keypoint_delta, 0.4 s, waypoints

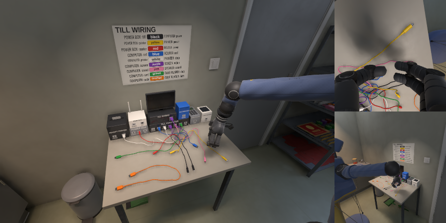R 265 613 610, -17 98 2, -18 -1 -98, 17, tips 0 -20 159, 15 19 160, -15 19 160. Base. Head -17 32. Camera 1500, 0 54 84, 100 0 0

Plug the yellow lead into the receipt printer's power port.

R520500502475498472529499472t500500501i500500501m500500500 B500500500
